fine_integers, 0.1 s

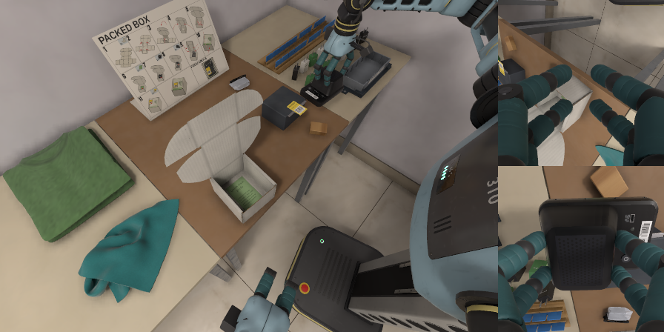R 399 -383 186, 0 0 -100, 37 93 0, 54, tips 19 -36 130, 19 35 131, -19 35 131, -19 -35 131. L 299 236 201, 0 -63 -77, 0 77 -63, 15, tips 19 16 131, 19 -15 131, -19 -16 131, -19 16 131. Base. Camera 323 266 654, 26 -43 -86, -88 -48 -2
39947,-38264,18600,-5924,-30835,-45,5409,1859,-3567,13024,1857,3462,13093,-1857,3513,13087,-1857,-3535,13081,29879,23642,20126,-49,-29565,10563,1521,1872,1594,13128,1857,-1547,13102,-1857,-1591,13110,-1857,1626,13143,0,0,0

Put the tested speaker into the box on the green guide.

39462,-36281,18662,-2909,-31254,-43,3966,1859,-938,12349,1857,-558,11599,-1857,-499,11601,-1857,435,11695,29803,23680,20144,-57,-29574,10575,1518,1872,1657,13149,1857,-1581,13112,-1857,-1601,13106,-1857,1615,13147,3,4,-2
